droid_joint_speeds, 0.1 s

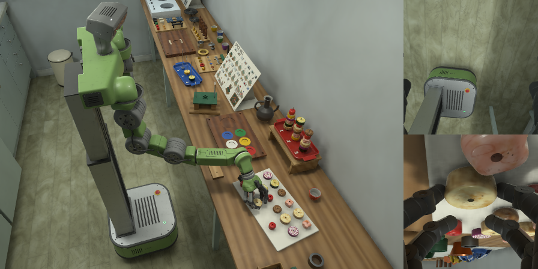R joints 23 3 56 36 -1 -83 -19, 577 -514 890, 22 -53 -82, 92 39 0, 45, tips 18 -30 147, 18 31 147, -18 23 145, -18 -23 145. L joints 89 28 65 10 134 129 -130, 95 750 1008, 0 0 -100, 100 10 0, 126, tips 18 74 147, 18 -74 147, -18 -74 147, -18 74 147. Torso joints 743. Base. Camera 90 -1181 2141, 20 67 -71, 96 -29 0

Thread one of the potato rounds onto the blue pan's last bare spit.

[-0.16, -0.46, 0.55, 0.34, 0.24, -0.43, -0.05, 0.76, 0.000, 0.000, 0.000, 0.000, 0.000, 0.000, 0.000, 0.000, 0.000, 0.000, 0.000, 0.000, 0.01, 0.02, -0.02, 0.00, 0.01, -0.01, 0.00, 0.00, 0.000, 0.000, 0.000, 0.000, 0.000, 0.000, 0.000, 0.000, 0.000, 0.000, 0.000, 0.000, 0.000, 0.000, 0.000, 0.00]
